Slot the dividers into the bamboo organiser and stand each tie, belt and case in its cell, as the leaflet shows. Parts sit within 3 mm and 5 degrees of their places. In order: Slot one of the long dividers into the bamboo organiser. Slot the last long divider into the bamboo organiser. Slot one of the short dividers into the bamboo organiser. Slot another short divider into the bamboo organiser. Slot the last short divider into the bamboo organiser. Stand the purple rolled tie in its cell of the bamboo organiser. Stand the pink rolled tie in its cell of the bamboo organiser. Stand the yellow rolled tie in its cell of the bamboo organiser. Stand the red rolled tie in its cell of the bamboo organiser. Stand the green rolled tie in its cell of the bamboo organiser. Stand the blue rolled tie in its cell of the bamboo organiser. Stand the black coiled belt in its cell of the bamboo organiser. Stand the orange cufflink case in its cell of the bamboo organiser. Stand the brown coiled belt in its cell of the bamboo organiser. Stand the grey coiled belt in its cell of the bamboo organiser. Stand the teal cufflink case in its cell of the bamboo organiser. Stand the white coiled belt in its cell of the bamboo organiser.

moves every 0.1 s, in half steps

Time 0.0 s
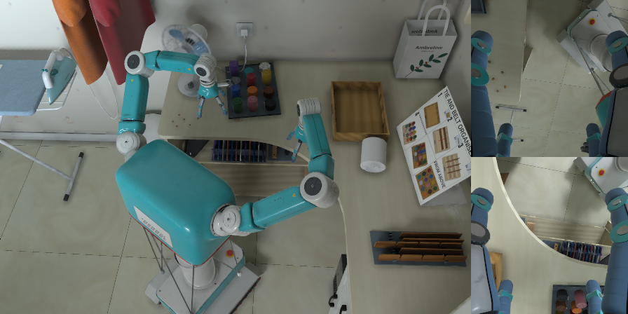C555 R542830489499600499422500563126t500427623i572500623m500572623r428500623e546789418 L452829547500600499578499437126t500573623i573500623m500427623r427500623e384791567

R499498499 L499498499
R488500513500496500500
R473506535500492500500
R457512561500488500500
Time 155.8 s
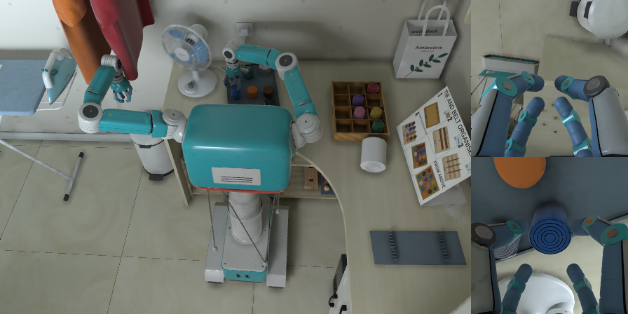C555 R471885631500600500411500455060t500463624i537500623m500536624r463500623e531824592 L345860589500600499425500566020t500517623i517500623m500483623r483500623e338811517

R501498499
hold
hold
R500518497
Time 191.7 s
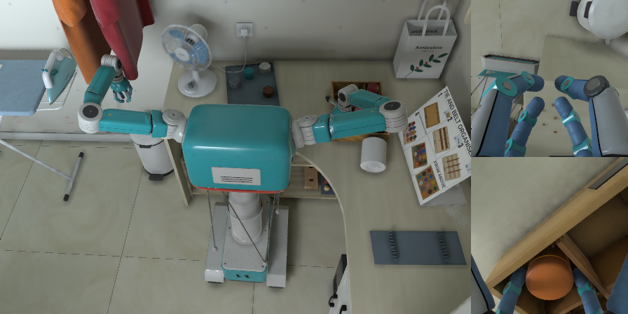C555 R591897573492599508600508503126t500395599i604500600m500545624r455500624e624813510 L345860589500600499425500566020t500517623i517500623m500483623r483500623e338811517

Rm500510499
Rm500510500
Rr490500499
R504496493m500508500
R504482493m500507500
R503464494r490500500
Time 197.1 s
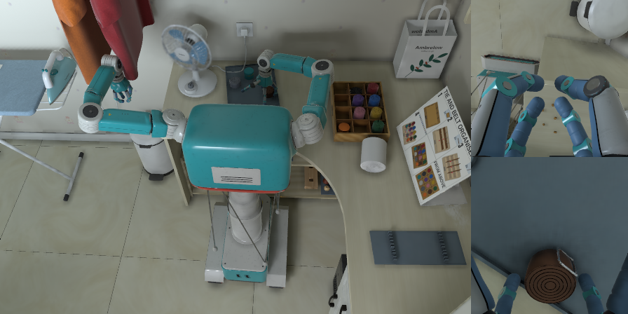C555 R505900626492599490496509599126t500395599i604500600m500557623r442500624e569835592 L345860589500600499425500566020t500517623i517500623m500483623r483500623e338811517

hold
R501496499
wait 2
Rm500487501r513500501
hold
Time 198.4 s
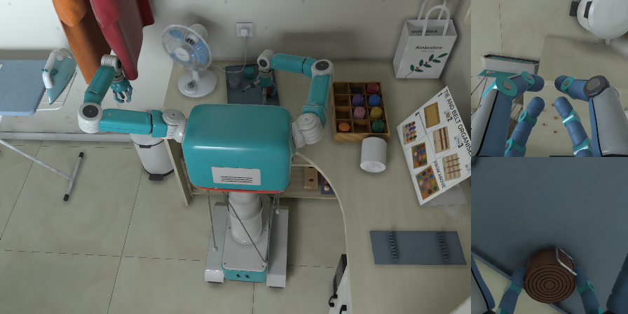C555 R505901626492599490496509599126t500395599i604500600m500545624r455500624e569835592 L345860589500600499425500566020t500517623i517500623m500483623r483500623e338811517

R506472497
R517448491
R549444477503502500500
R579458462500504500500
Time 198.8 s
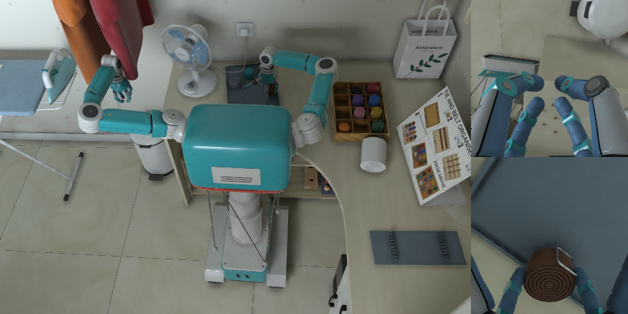C555 R510893624492599491496509600126t500395599i604500600m500545624r455500624e575831590 L345860589500600499425500566020t500517623i517500623m500483623r483500623e338811517

R597472454500504500500e593474456
R602482453500504500500e594476446
R602484453
R602484453500502500500
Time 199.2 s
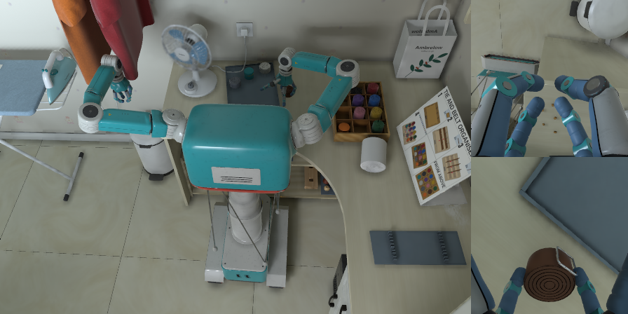C555 R529889615491599491499508600126t500395599i604500600m500545624r455500624e595826579 L345859589500600499425500566020t500517623i517500623m500483623r483500623e338811517

R600486451499504499500
R597486451499504499500
R596486447500504500500
R596486444
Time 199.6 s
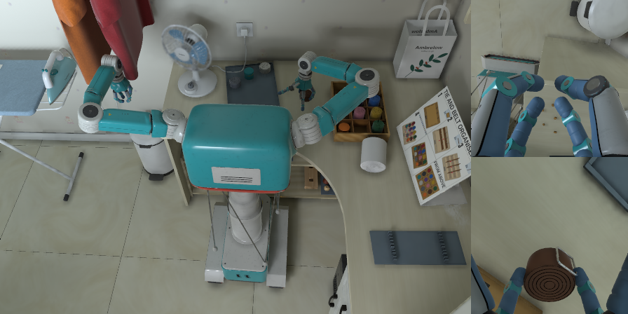C555 R552886604491599492502509600126t500395599i604500600m500545624r455500624e612823562 L345860589500600499425500566020t500517623i517500623m500483623r483500623e338811517

R594486440500502500500
R591486437499504499500
R590486436
R590486433500504497500
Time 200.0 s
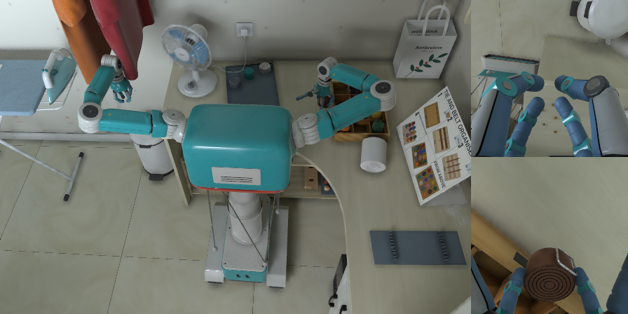C555 R572884590491599492504509600126t500395599i604500600m500545624r455500624e622819540 L345860588500600499425500566020t500517623i517500623m500483623r483500623e338811517

R587484430501504499500
R585484429500504500500
R584486428
R582486426499504499500
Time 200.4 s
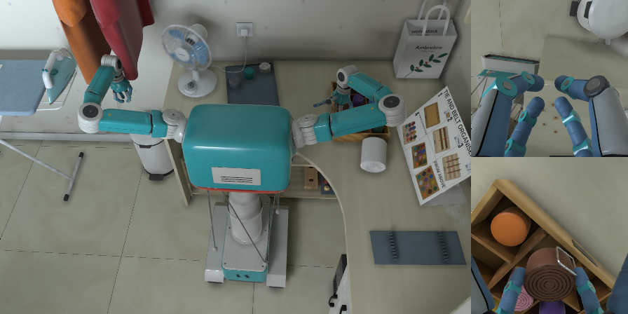C555 R591881576490599492507508599126t500395599i604500600m500545624r455500624e624813515 L345859588500600499425500566020t500517623i517500623m500483623r483500623e338811517

R579486424e481478395
R575486425499504499500e477486405
R557488441
R540492460
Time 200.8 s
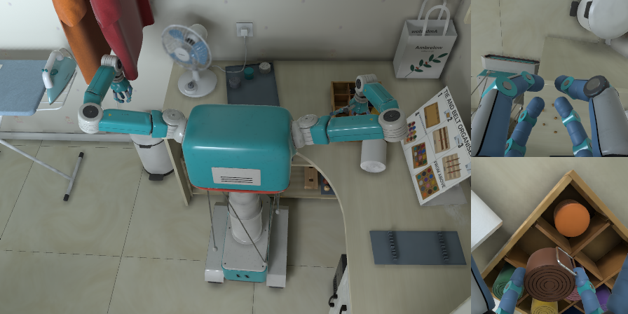C555 R606879561490599492509509599126t500395599i604500600m500545624r455500624e620809495 L345859588500600499425500566020t500517623i517500623m500483623r483500623e338811517

R521496481
hold
hold
hold
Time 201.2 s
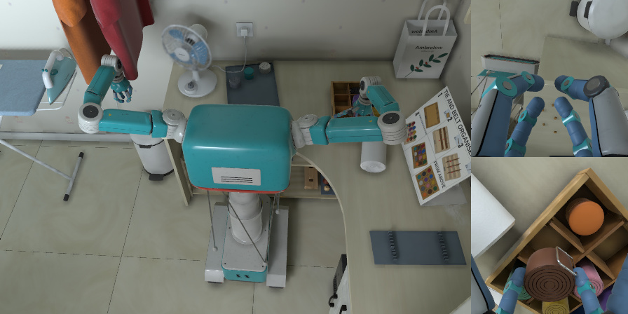C555 R608879558490599492509509599126t500395599i604500600m500545624r455500624e618808493 L345859588500600499425500566020t500517623i517500623m500483623r483500623e338811517

hold
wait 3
R501514501
R500534503503500500500
R500548503
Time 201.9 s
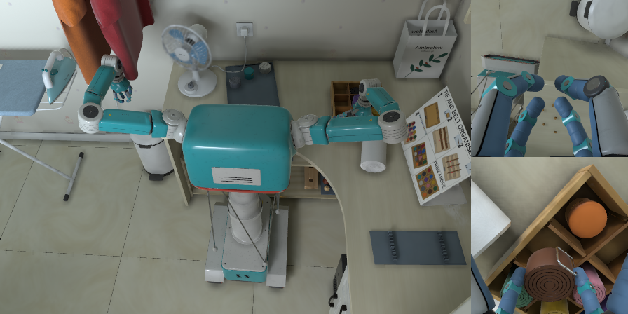C555 R608884559490599493509508599126t500395599i604500600m500545624r455500624e619808494 L345859588500600499425500566020t500517623i517500623m500483623r483500623e338811517

R501552501
R500544500
R500528500
R500512500
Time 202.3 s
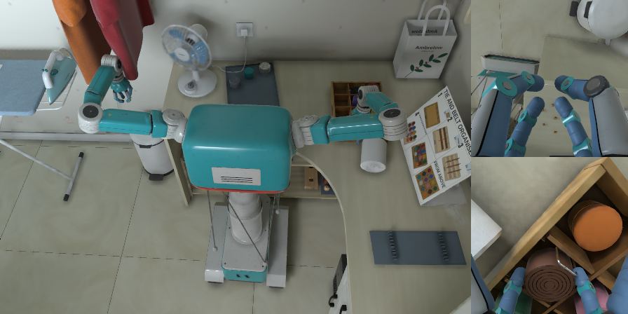C555 R609892559490599493509508599126t500395599i604500600m500545624r455500624e620809498 L345859588500600499425500566020t500517623i517500623m500483623r483500623e338811517

hold
hold
hold
R500514497
R500530497
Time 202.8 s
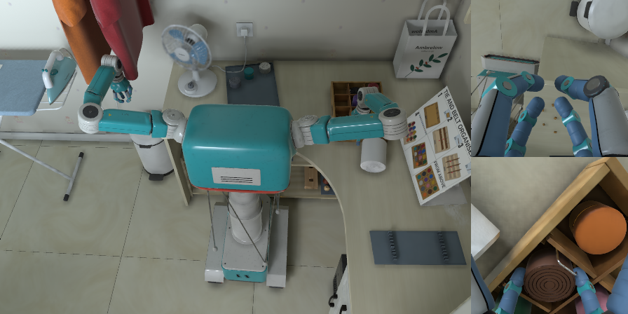C555 R609895559490599493510508599126t500395599i604500600m500545624r455500624e620809498 L345859588500600499425500566020t500517623i517500623m500483623r483500623e338811517

R500534497
R499526499
R499514499
hold
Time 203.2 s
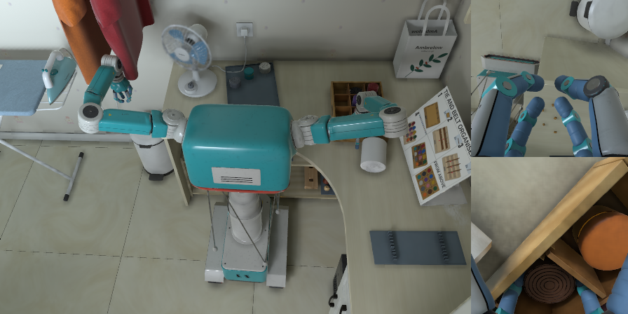C555 R608900559491599493510508599126t500395599i604500600m500545624r455500624e621810501 L345859588500600499425500566020t500517623i517500623m500483623r483500623e338811517

hold
Rm500504500r496500500
Rm500507500r493500500
Rm500509500r490500500
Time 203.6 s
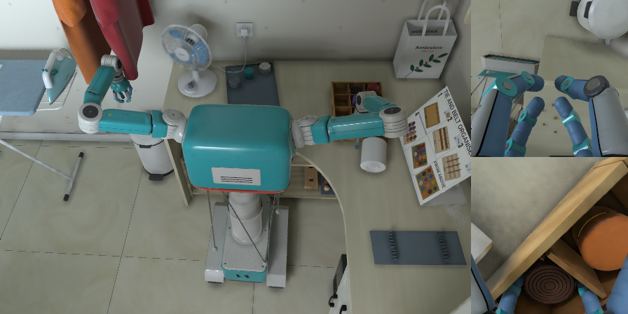C555 R608900559491599493509508599126t500395599i604500600m500548624r452500625e621810501 L345860588500600499425500566020t500517623i517500623m500483623r483500623e338811517

Rm500509499r490500499
Rm500507499
Rm500506498r493500498
Rm500504498r494500498
Rr495500498
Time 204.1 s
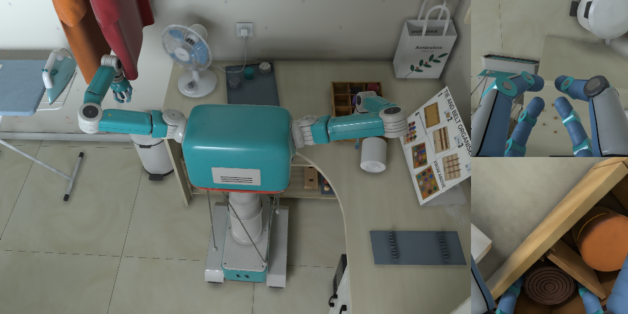C555 R608900559491599493509508599126t500395599i604500600m500548624r451500624e621810501 L345860588500600499425500566020t500517623i517500623m500483623r483500623e338811517

Rm500504499
Rm500505500r495500499
Rr495500500
Rm500505501
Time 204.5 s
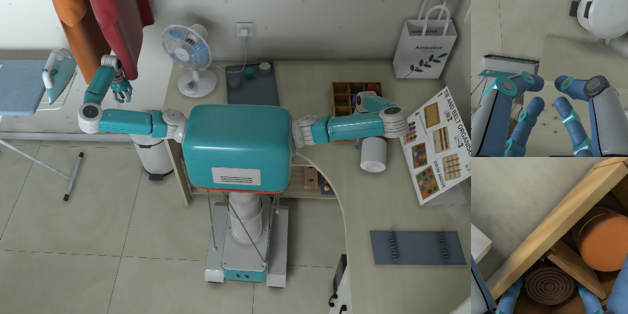C555 R608900559490599493509508599126t500395599i604500600m500548624r452500624e621810501 L345860588500600499425500566020t500517623i517500623m500483623r483500623e338811517

R503496500r495500501
R503482500m500504501r496500501
R503466500m500503500
R501458499m500501499r498500500
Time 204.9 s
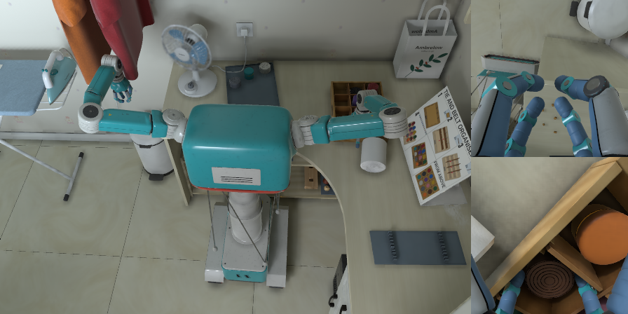C555 R609897559491599493509508599126t500395599i604500600m500550625r450500625e621809500 L345860589500600499425500566020t500517623i517500623m500483623r483500623e338811517

R499454499m500499498r500500499
R500440500r502500499
R500428500e492500476
R499434499r500500499
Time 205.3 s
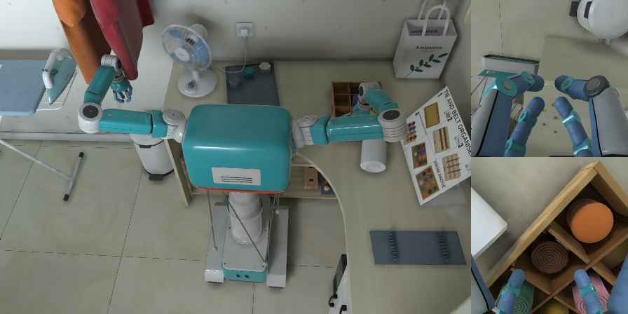C555 R609885559491599493509508599126t500395599i604500600m500549623r451500624e619808495 L345860588500600499425500566020t500517623i517500623m500483623r483500623e338811517

R499450499m500501500
R501472499
R500488500
hold
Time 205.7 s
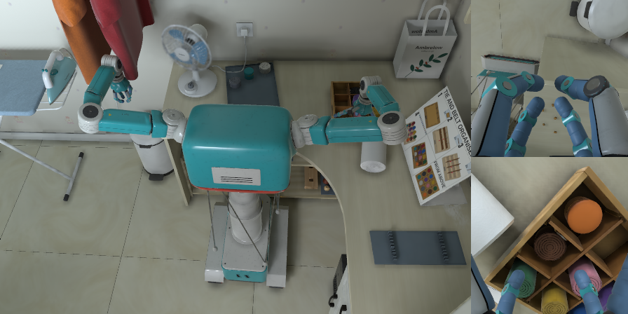C555 R608878559491599493509508599126t500395599i604500600m500549623r450500624e618808493 L345860588500600499425500566020t500517623i517500623m500483623r483500623e338811517

hold
B500500501
B499500509
B498500524
